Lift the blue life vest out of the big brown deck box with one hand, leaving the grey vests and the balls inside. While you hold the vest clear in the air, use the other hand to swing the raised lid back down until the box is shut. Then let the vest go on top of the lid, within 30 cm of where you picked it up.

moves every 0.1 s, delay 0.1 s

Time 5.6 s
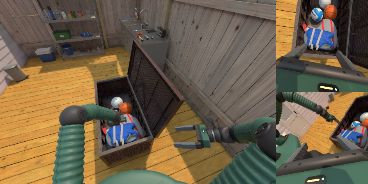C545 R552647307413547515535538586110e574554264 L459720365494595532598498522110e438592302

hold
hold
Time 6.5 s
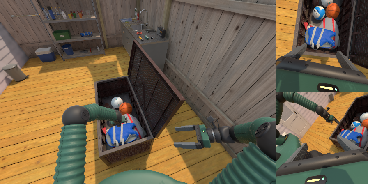C545 R552647307413547515535538586110e574554264 L460720364493595530597500524110e440592302

hold
hold
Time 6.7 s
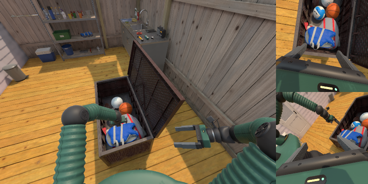C545 R552647307413547515535538586110e574554264 L459720363493595530597500524110e440592302

R499500499 L500500499
R499502499e500504501 L500502499e498506501
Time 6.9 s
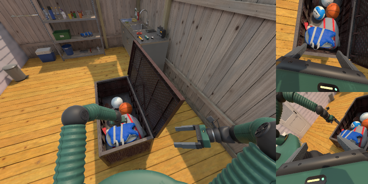C545 R552647307413547515535538586110e574554264 L459720363493595530597500524110e440592302

R499506499e500508500 L499506499e498510500
R499509499e499512500 L499510499e499513500
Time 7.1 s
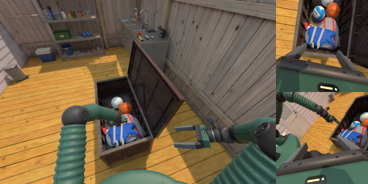C545 R552647307413547515535538586110e574554264 L460720363493595530597500524110e440592302

R499512499e500515500 L499513499e500516500
R499516499e500518500 L500516499e499519500
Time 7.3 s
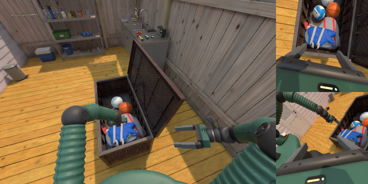C545 R552647307413547515535538586110e574554264 L460720363493595530597500524110e440592302

R499520499e501521501 L499519499e500522501
R499523499e501523503 L499522499e500524501
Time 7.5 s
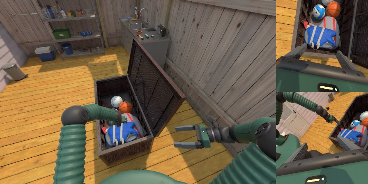C545 R552648307413547515535537586110e575554264 L460720363493595530597500524110e440593302

R499525499e503524504 L499525499e501527502
R499522498e501523502 L500523499e501525502
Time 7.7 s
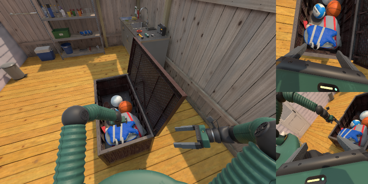C545 R552648307413547515535537586110e575553265 L459721363493595530597500524110e440592303

R500520498e500522501 L500521499e500523501
R499519499e500521500 L500519499e500522500
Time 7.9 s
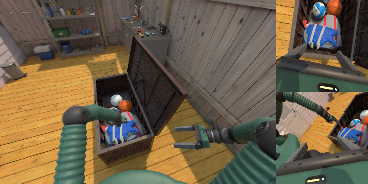C545 R552649307413547515535538586110e575553265 L459721363493595530597500524110e440592303

R499520499e500521501 L499519499e500522500
R499520499e500521501 L499519499e500522500
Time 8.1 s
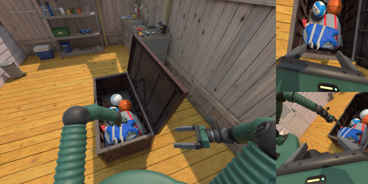C545 R552649307413547515535537586110e575555265 L459721364493595530597500524110e440593303

R499520499e501522501 L499520499e500523501
R500519499e500521500 L500519499e500522500
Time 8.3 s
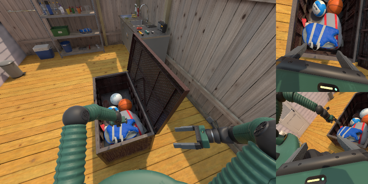C545 R552649307413547515535538586110e575554265 L459721364493595530597500524110e440592303

R500519499e500522501 L500520499e500523501
R499519499e500521500 L500519499e499522500
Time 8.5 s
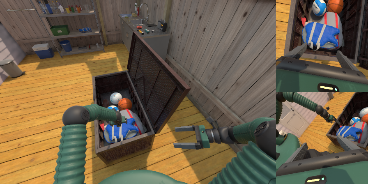C545 R552649307413547515535538586110e575553265 L460721364493595530597500524110e440592303

R499520499e500522501 L499521499e500523501
R499520499e500522501 L499520499e500523500
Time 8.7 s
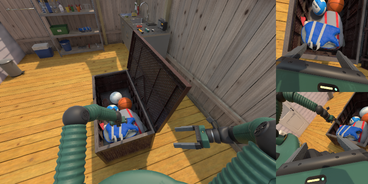C545 R552649307413547515535538586110e575555265 L459722364493595530597500524110e440594303

R499521499e500522501 L500521499e500523501
R499520499e500521500 L500519499e499522500
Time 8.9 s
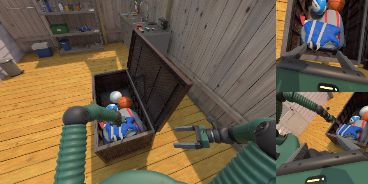C545 R552649307413547515535538586110e575554265 L459722364493595530597500524110e440592303

R499519499e500521500 L499519499e499522500
R499519499e500521501 L499520499e500522501
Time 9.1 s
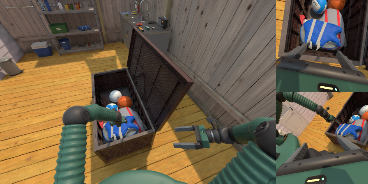C545 R552649307413547515535538586110e575554265 L460721364493595530597500524110e440592303

R500518499e500520500 L499518499e500521500
R500519499e500521501 L500519499e500522500
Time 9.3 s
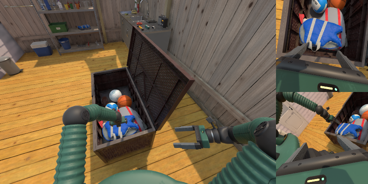C545 R552649307413547515535538586110e575554265 L459722364493595530597500524110e440593303

R499519499e500521500 L500519499e499522500
R499520499e500521501 L500520499e500523501
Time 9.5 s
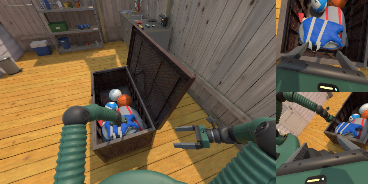C545 R552649307413547515535537586110e575553265 L459722363493595530597500524110e440592303

R499519499e500521500 L499519499e500522500
R499519499e500521500 L499519499e500522500
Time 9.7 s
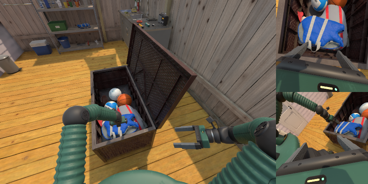C545 R552649307413547515535538586110e575554265 L460722363493595530597500524110e440592303

R499519499e500521501 L499519499e500522500
R500519499e500521501 L500520499e500522501
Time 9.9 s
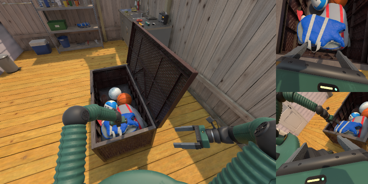C545 R552649307413547515535538586110e575553265 L459721363493595530597500524110e440592303

R500519499e500521501 L500520500e500522501
R499519499e500521500 L500518500e499522500
